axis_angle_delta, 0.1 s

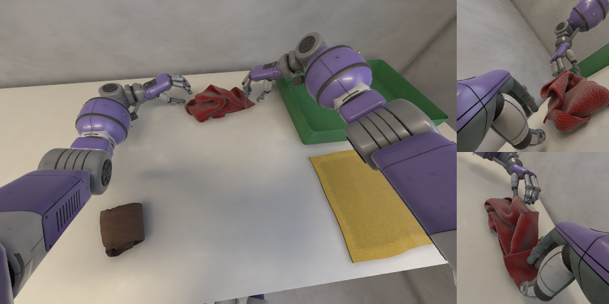R 670 -43 47, 5 16 -99, 31 94 17, 30, tips 15 24 124, 21 69 126, 4 69 125, -12 70 121. L 656 213 42, 38 -62 -69, -37 58 -72, 30, tips 15 -25 124, 21 -69 126, 4 -70 125, -13 -70 122. Base. Head 5 58. Camera 170 6 446, 53 5 -85, 9 -100 0

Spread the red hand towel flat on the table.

right position: 0.1 0.1 -0.7; gripper: 3.1; thumb: 0.0 0.0 0.0; index: 0.0 -0.1 0.0; middle: 0.0 0.0 0.0; ring: 0.0 0.1 0.0
left position: 0.6 -1.0 -0.6; rotation: 0.73 0.66 0.20 2.5; gripper: 3.3; thumb: 0.0 0.2 0.0; index: 0.0 -0.2 0.0; middle: 0.0 -0.2 0.0; ring: 0.0 -0.2 0.0
base: 0.0 0.0 0.0
